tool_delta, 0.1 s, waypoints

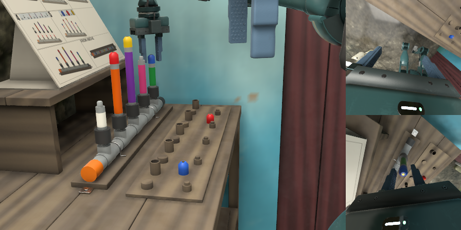R -73 175 1178, 0 100 0, 87 0 50, 40. L 77 43 407, 0 100 0, -2 0 100, 110. Base. Camera 365, -1 29 96, 100 4 0

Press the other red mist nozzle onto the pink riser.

R495503468500501500500 L500501500 B500500500
